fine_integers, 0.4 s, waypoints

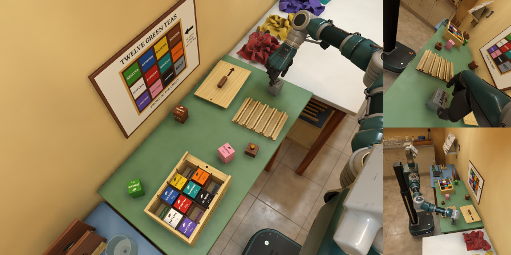R 401 -548 82, 2 2 -100, 23 97 3, 36, tips 15 12 124, 15 82 126, 6 44 74, -10 40 66, -21 39 59. Base. Camera 220 189 887, 36 -39 -85, -82 -57 -9
40051,-54846,8221,3561,31060,382,3608,1478,1150,12432,1456,8155,12574,636,4362,7378,-1000,4007,6598,-2109,3942,5941,0,0,0

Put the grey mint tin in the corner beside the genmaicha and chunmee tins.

40105,-54858,6223,3561,31051,384,2776,1478,1650,12432,1457,7471,12575,637,4363,7389,-1002,4015,6551,-2158,3942,5905,-8,-19,1
